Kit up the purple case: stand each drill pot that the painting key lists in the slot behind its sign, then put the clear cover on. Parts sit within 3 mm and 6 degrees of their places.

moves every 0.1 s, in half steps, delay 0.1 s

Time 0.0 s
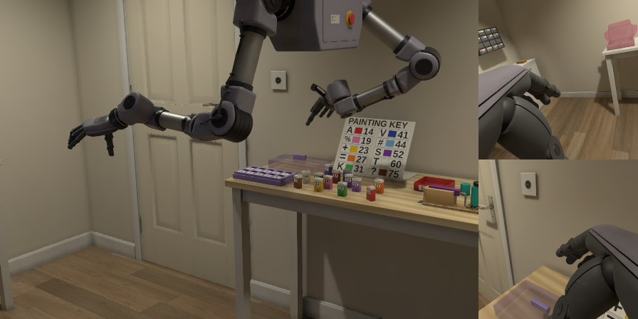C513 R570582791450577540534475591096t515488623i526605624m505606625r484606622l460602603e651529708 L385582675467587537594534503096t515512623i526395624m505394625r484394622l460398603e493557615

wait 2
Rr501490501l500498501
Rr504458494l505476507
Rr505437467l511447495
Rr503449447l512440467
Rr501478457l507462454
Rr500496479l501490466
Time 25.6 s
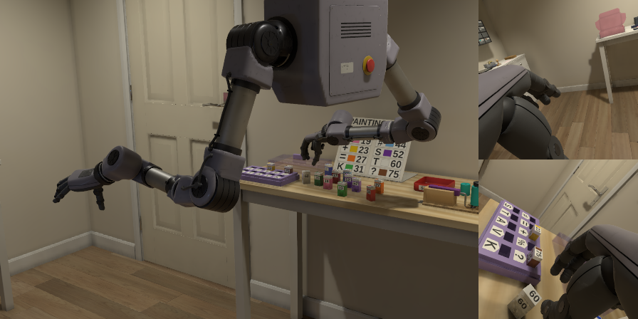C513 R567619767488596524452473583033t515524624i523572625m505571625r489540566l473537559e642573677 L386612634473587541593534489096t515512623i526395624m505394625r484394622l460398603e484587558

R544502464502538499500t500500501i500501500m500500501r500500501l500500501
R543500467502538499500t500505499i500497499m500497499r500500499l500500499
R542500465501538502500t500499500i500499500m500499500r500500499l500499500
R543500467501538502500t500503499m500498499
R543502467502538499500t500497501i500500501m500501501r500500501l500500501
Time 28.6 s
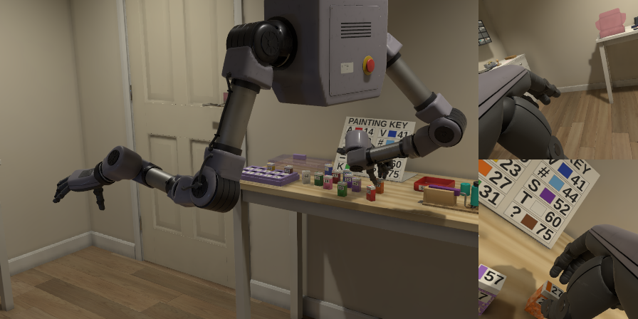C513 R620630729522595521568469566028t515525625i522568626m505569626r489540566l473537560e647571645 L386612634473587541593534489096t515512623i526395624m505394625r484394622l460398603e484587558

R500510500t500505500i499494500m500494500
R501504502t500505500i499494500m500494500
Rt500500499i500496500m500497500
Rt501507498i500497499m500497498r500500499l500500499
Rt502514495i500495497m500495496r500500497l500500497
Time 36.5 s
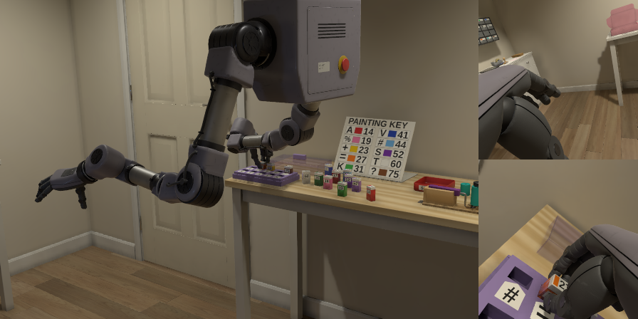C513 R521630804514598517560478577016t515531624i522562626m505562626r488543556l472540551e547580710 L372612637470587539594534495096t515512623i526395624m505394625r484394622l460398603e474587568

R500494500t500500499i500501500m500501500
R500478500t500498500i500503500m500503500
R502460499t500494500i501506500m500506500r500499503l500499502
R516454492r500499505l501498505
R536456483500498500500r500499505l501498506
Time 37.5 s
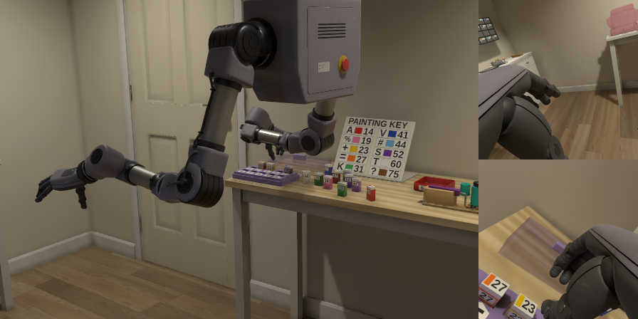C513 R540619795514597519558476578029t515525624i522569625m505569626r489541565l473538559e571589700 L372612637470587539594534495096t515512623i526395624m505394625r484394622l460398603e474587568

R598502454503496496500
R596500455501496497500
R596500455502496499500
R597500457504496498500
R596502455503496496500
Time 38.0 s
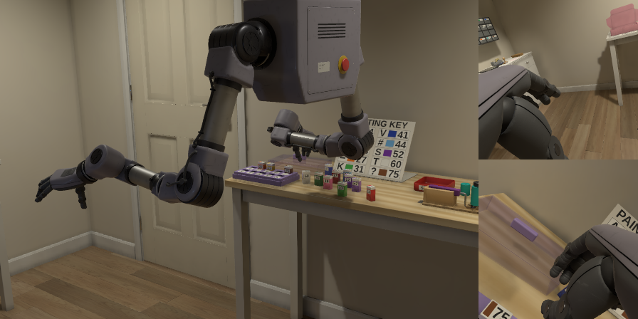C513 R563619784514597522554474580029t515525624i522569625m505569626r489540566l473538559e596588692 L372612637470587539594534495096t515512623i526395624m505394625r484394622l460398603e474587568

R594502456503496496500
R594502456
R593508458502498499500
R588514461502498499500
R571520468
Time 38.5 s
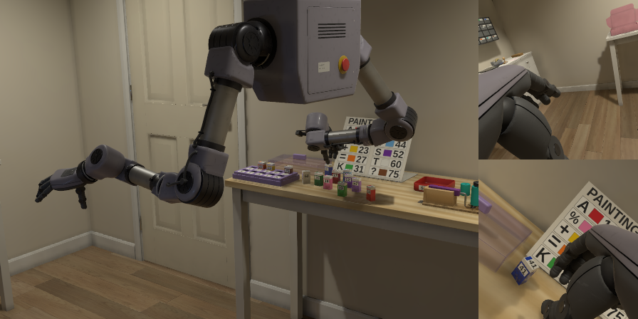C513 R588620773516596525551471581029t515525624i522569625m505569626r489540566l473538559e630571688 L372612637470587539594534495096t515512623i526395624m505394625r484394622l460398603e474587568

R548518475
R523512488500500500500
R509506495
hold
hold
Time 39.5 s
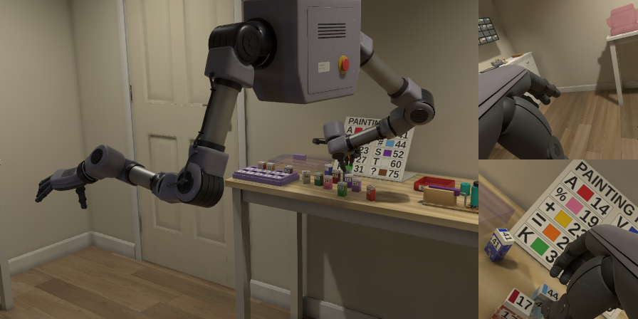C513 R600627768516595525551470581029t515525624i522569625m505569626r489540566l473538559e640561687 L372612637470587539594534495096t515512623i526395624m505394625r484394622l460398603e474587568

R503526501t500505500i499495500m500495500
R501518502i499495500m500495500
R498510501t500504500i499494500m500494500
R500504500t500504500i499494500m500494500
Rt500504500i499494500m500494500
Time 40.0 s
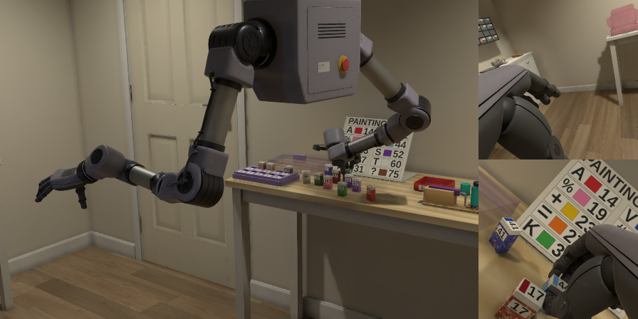C513 R600632769516595526551470581018t515529624i522563626m505562626r489540566l473538559e636566684 L372612637470587539594534495096t515512623i526395624m505394625r484394622l460398603e474587568

Rt500499500i500498500m500499500
Rt501506498i500497498m500497498
R500498500t501514496i500494498m500495497r500500497l500500498
R500484500t502518494i499492497m500493496
R500464500r500500497l500500497
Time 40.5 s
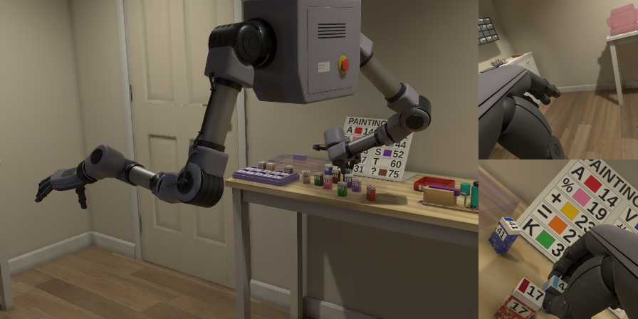C513 R600631769516595525551470581014t515531624i522560625m505560625r489541563l473538558e637565684 L372612637470587539594534495096t515512623i526395624m505394625r484394622l460398603e474587568

R501440502t502517495i499491497m500492497r500500497
R497424504l500500498
R477428512r500500497l500500498
R452444520502502499500r500501497l500500498
R424466532504502500500
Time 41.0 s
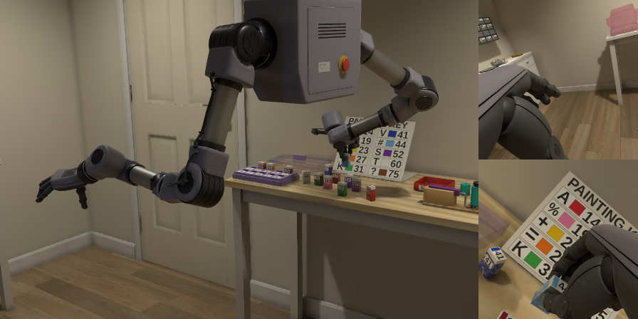C513 R597616770516595526550470581013t515531624i522560625m505559625r489541560l473538555e644552696 L372612638470587539594534495096t515512623i526395624m505394625r484394622l460398603e474587568

R407486539504502500500r500501497l500501498
R399496543505502502500
R393500546505504502500
R396500547505504502500r500501499l500501499
R395500545505502502500
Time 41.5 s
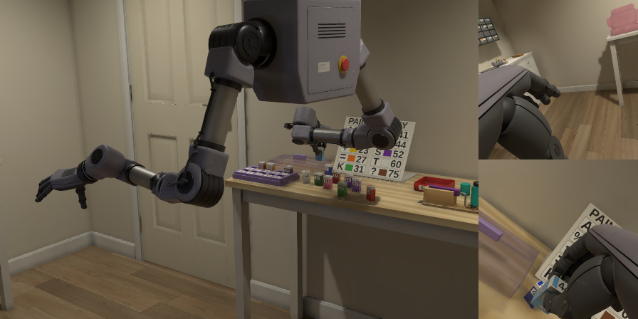C513 R573613781516594529553467578013t515531624i522560625m505559625r488542556l473539552e615581691 L372612637470587539594535495096t515512623i526395624m505394625r484394622l460398603e474587568

R397500544507502501500
R393500546508502503500
R394500548506502503500
R396500547505504502500
R398500546505504502500
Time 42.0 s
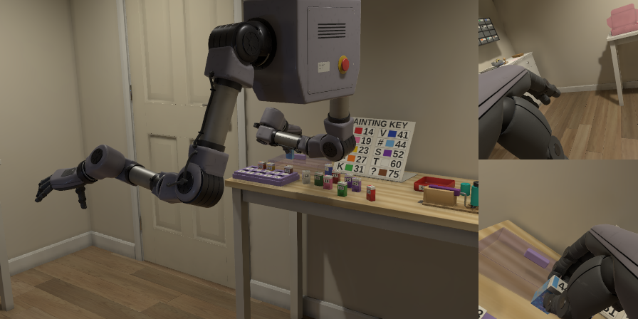C513 R545613794515593533556464575013t515531624i522560625m505559625r488543556l472540552e578590695 L372612637470587539594535495096t515512623i526395624m505394625r484394622l460398603e474587568

R397500544506502503500
R398502546506502503500
R401508544505502502500
R416522537
R436536529503500501500
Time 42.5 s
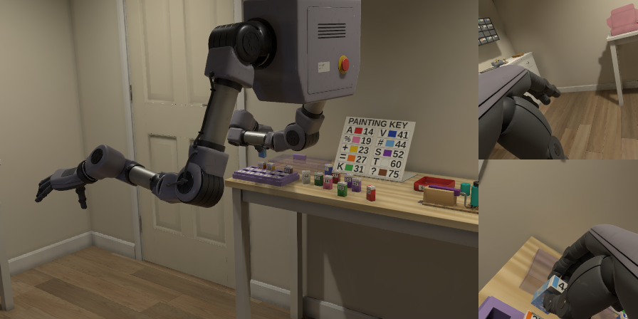C513 R518614805515592537558461572013t515531624i522560625m505559625r488543556l472540552e550584705 L372612637470587539594535495096t515512623i526395624m505394625r484394622l460398603e474587568

R465544516
R488542506
R502528499
R502512499
hold
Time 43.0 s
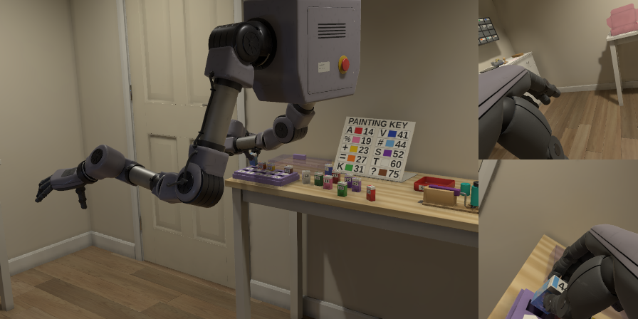C513 R512623808515591538558461571013t515531624i522560625m505559625r488543556l472540552e541578709 L372612637470587539594534495096t515512623i526395624m505394625r484394622l460398603e474587568

hold
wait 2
R503502501499500503500
R504506503497500504500
R504510503498500505500
R502510499497500504500
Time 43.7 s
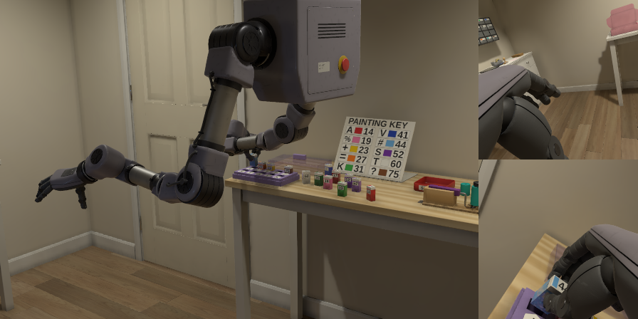C513 R512624809513592537559463572013t515531624i522560625m505559625r488543556l472540552e542578710 L372612637470587539594534495096t515512623i526395624m505394625r484394622l460398603e474587568

R502508495
R501508497496500500500
R501508502489500501500
R501508506485500501500t500517494m500493497l500501499
R500508509485498501500
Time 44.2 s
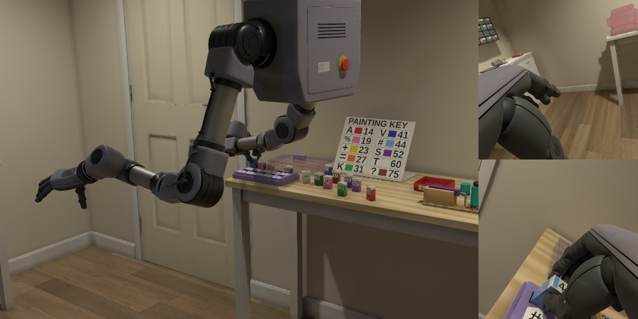C513 R512626808512594533559467573013t515531624i522560625m505559625r488543556l472540552e542578710 L372612637470587539594534495096t515512623i526395624m505394625r484394622l460398603e474587568

R500510509487498500500
R502510508487500500500
R502510508488500502500
R501510506489500501500
R501510506491500500500
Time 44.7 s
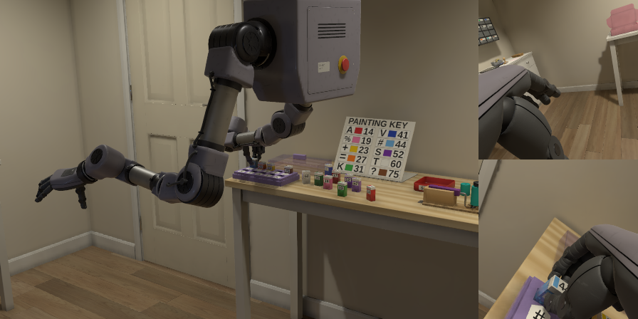C513 R512628810510597521559477577013t514531624i522560625m505559625r488543556l472540551e540574715 L372612637470587539594534495096t515512623i526395624m505394625r484394622l460398603e474587568

R500510504493500499500
R501508502496500500500
hold
hold
Rt501509498i500495499m500496499
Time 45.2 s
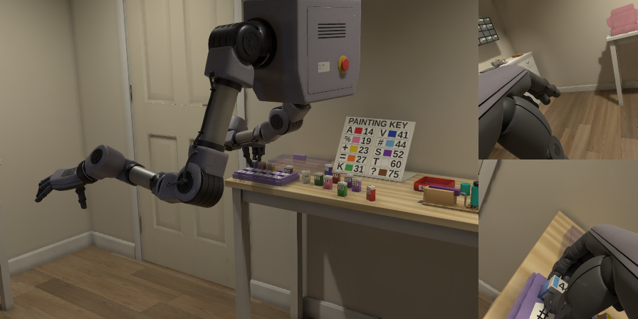C513 R512630811510598516559481578013t514531624i522560625m505559625r488543556l472540551e538572717 L372612637470587539594534495096t515512623i526395624m505394625r484394622l460398603e474587568

R500498500t500501500i500499500m500499500
Rt500499500i500501500m500501500
R500498500
Rt500500499i500501500m500501500
R500494500i500501500m500501500
R500476500t500496500i500504500m500504500
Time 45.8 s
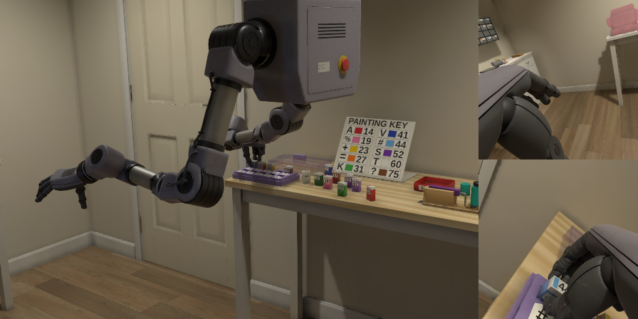C513 R513630811510598516559481578017t514529624i522561626m505561626r488543556l472540551e539572717 L372612637470587539594534495096t515512623i526395624m505394625r484394622l460398603e474587568

R504458498t500493501i501507500m500508500r500498504l500498504
R517452485t500495501r500499505l501497505
R533460467t501499500r500499505l501498506
R553476446501502497500i500502500r500499506l500499505
R570488430503504496500r500499505
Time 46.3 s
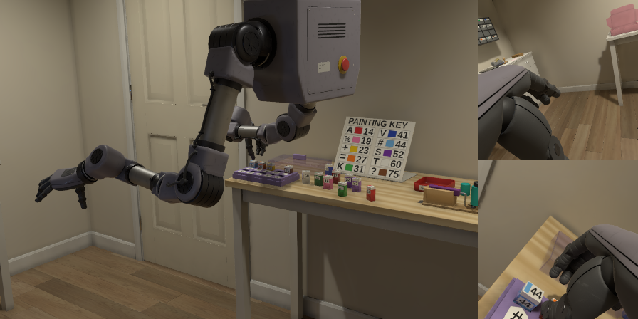C513 R517620806510598516559481578030t515524624i522568626m505569626r488541561l473538557e544577713 L372612637470587539594534495096t515512623i526395624m505394625r484394622l460398603e474587568

R577498422503504496500r500499504l500500502
R579500421503504496500
R577502422503504496500
R579502421502504495500
R579502421502504495500
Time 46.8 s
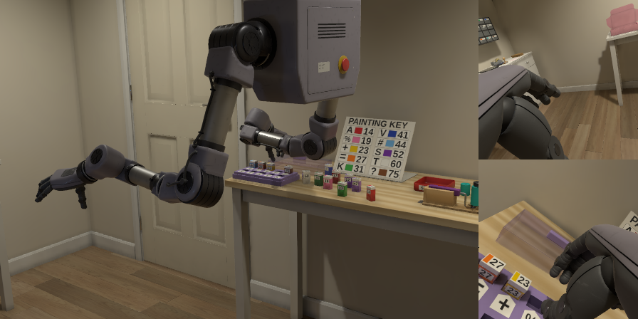C513 R539619784514597519561477576030t515525624i522569626m505569626r489540566l473538559e567591693 L372612637470587539594534495096t515512623i526395624m505394625r484394622l460398603e474587568

R579502421503504496500
R579502421504504495500
R579502421503504496500
R578502419503504496500
R577502422503504496500
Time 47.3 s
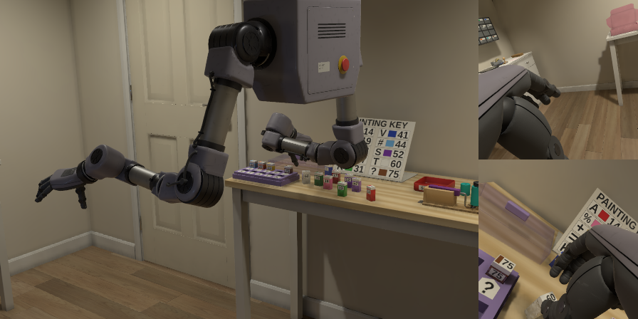C513 R557619765517596521563473573030t515525624i522569626m505569626r489540566l473538559e584593677 L372612637470587539594534495096t515512623i526395624m505394625r484394622l460398603e474587568

R575508423502504495500
R570514430
R555518445
R541520458
R522514477
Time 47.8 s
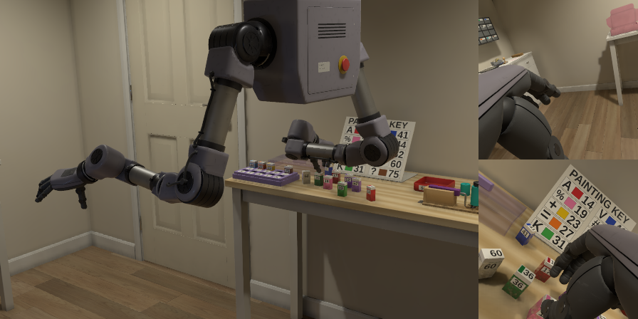C513 R575622748520595522563470571030t515525624i522569626m505569626r489540566l473538559e603587659 L372612637470587539594534495096t515512623i526395624m505394625r484394622l460398603e474587568

hold
hold
hold
hold
R505514504
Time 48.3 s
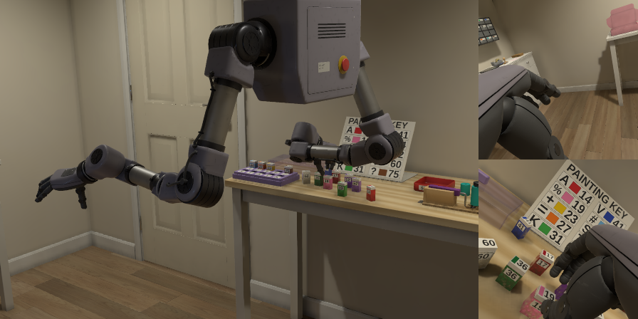C513 R577623746520595522563470571030t515525624i522569626m505569626r489540566l473538559e606586656 L372612637470587539594534495096t515512623i526395624m505394625r484394622l460398603e474587568

R509528509
R509536509
R505532504t500501501i500497500m500498500
R503526501t500504501i499494500m500494500
R501518502t500505500
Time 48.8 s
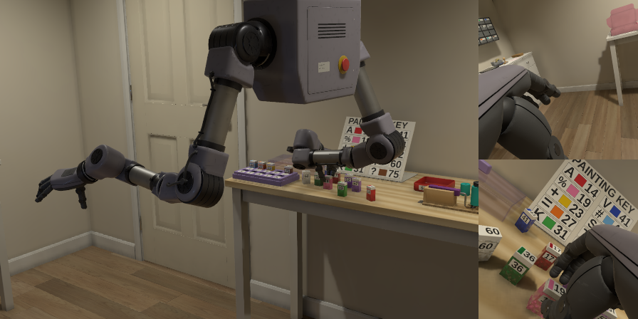C513 R578631747520596522563470571028t515525625i522568626m505568626r489540566l473538559e607586658 L372612637470587539594534495096t515512623i526395624m505394625r484394622l460398603e474587568

R500510500t500506500i499494500m500494500
Rt500506500i499494500m500494500
Rt500505500i499494500m500494500
Rt500504499i500497499m500498499
Rt501511497i500495498m500496498r500500499l500500499
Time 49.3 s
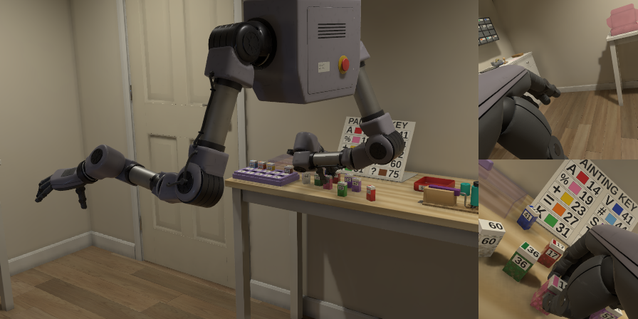C513 R578632748520595522563470571016t515530625i522560626m505560626r489540566l473538559e607586658 L372612637470587539594534495096t515512623i526395624m505394625r484394622l460398603e474587568

R500498500t502517494i499493497m500494496r500500497l500500497
R500484500t502519493i499491497m500492496
R501468502502500499500t502519494i499490497m500491497r500500497
R500444500m500491497r500500497l500500498
R499426503t501518494l500500498
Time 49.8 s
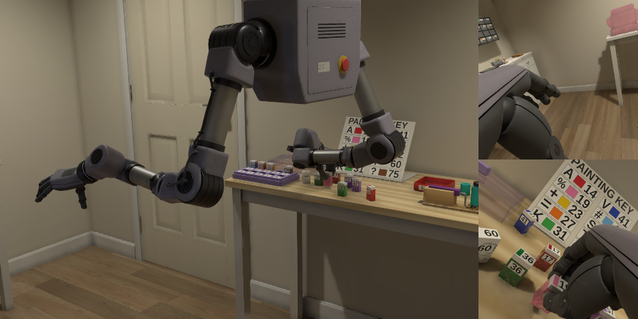C513 R578628748520595522563470571013t515532624i522560626m505560625r489540562l473538556e607585658 L372612637470587539594534495096t515512623i526395624m505394625r484394622l460398603e474587568

R485428515503500501500r500500497l500500498
R469442532503498501500r500501497l500501498
R447464550505498502500
R431482567507496501500t502519494r500501498l500501498
R420494575509494500500
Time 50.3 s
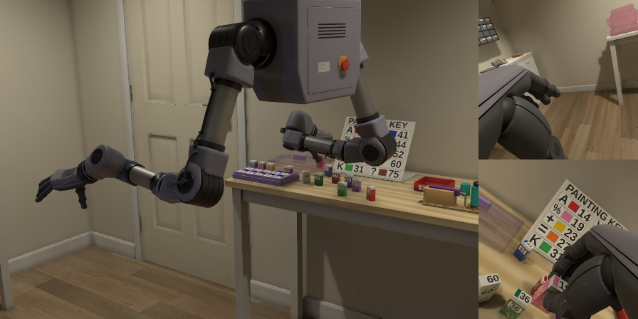C513 R570613755519595526563468571013t515531625i522560626m505560626r488541558l473538553e603588665 L372612637470587539594534495096t515512623i526395624m505394625r484394622l460398603e474587568

R421498574510494502500
R422500576510496502500r500501499l500501499
R421500579510496502500
R421502577508494503500
R425508573508494503500
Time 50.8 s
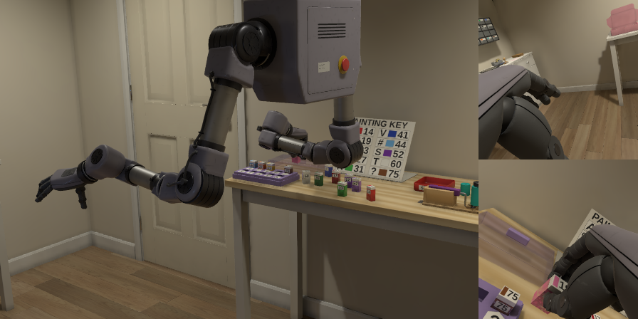C513 R550613776517593534560463571013t515531625i522560626m505560626r488542556l472540551e581593679 L372612637470587539594535495096t515512623i526395624m505394625r484394622l460398603e474587568

R438524559508496503500
R451536545505496502500
R474544524
R493540508
R500528500
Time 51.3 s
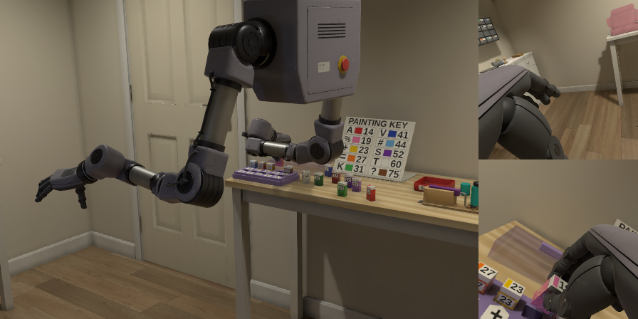C513 R537620788515591538558461571013t515531625i522560626m505560626r488542556l472540551e568592689 L372612637470587539594535495096t515512623i526395624m505394625r484394622l460398603e474587568

hold
R500502500
hold
hold
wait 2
R503504501500502500500
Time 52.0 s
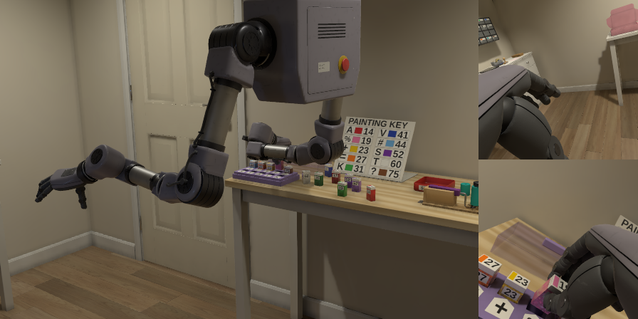C513 R537623788515591538558461571013t515531625i522560626m505560626r488542556l472540551e568592689 L372612637470587539594534495096t515512623i526395624m505394625r484394622l460398603e474587568

R503510501499504503500
R501512502499506503500
R500508500
R501506497
R501508497496500500500
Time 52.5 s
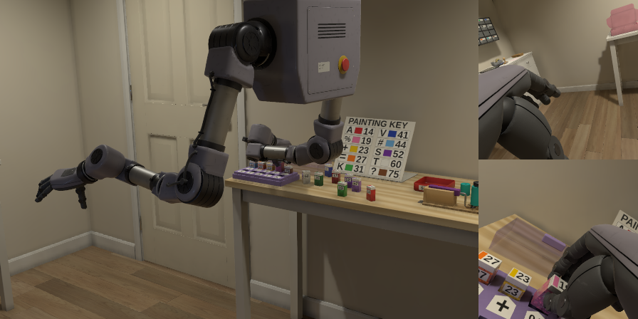C513 R537625788515592537561462570013t515531625i522560626m505560626r488542556l472540551e567591690 L372612637470587539594534495096t515512623i526395624m505394625r484394622l460398603e474587568

R501510502489500501500
R501508506488498502500
R502508508485498501500
R502510508485500501500
R500510509487500500500
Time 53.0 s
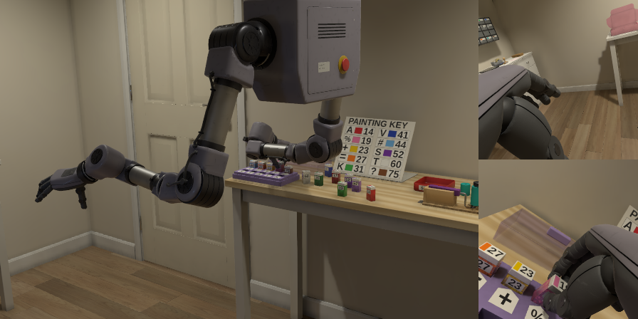C513 R537627789514595528560469574013t515531625i522560626m505560626r488542556l472540551e567591692 L372612637470587539594534495096t515512623i526395624m505394625r484394622l460398603e474587568

R500510509487500500500
R501510506488500502500
R501510506489500501500
R502510504493500499500
R499506503
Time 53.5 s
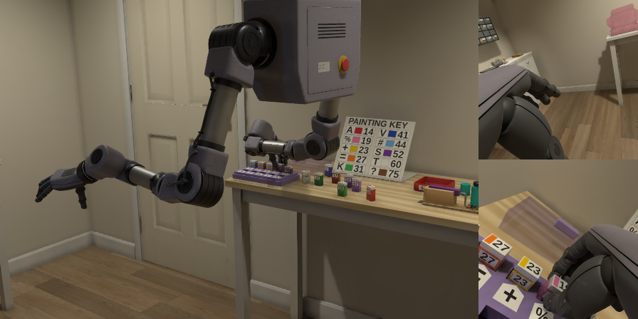C513 R538630790513598518561478576013t515531625i522560626m505560626r488542556l472540551e566590696 L372612637470587539594534495096t515512623i526395624m505394625r484394622l460398603e474587568

R501502502
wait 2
Rt502511497i500495498m500496498
R501500502t500501500i500499500m500499500
Rt500499500i500501500m500501500
R500500500
R500498500t500500499i500501500m500501500
R500494500i500501500m500501500
R500476500t500496500i500505500m500505500
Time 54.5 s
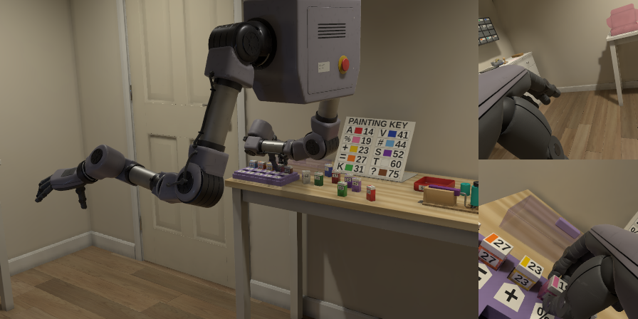C513 R538630790513598517561478576017t515529625i522561626m505561626r488542556l472540551e565589697 L372612637470587539594534495096t515512623i526395624m505394625r484394622l460398603e474587568

R503456496t500493500i501508500m500508500r500499504l500499503
R514450479t500495500r500499505l501498505
R530460458t500499500r500499505l501498506
R548476432502502499500r500499505l500499505
R560490415503502496500r500499505
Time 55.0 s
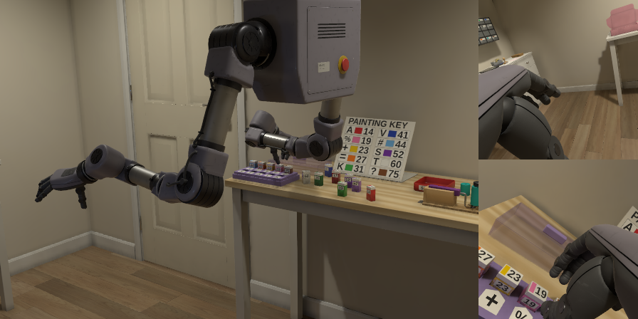C513 R541621786513598518561478576031t515523624i522569626m505569626r489541561l473538556e569591694 L372612637470587539594534495096t515512623i526395624m505394625r484394622l460398603e474587568

R564498406503504496500
R566500405
R565502408501504497500
R566502405503504496500
R564502406503504496500
